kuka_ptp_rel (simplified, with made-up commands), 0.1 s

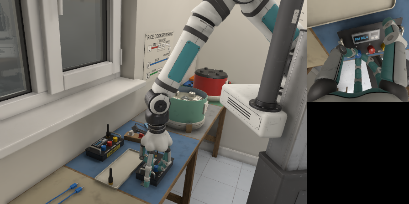R joints -92 45 109 -2 29 -164, 47 475 57, 2 -6 -100, -22 -97 6, 13, tips 0 -13 143, 89 -29 145, 9 12 146, -8 13 145, -89 -29 145. Torso joints 730. Base. Camera -634 648 579, 91 -19 -37, -18 -98 7

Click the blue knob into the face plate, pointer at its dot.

PTP_REL {A1 0.01, A2 0.27, A3 -0.10, A4 -0.01, A5 -0.16, A6 0.00}
GRIP(10.6)
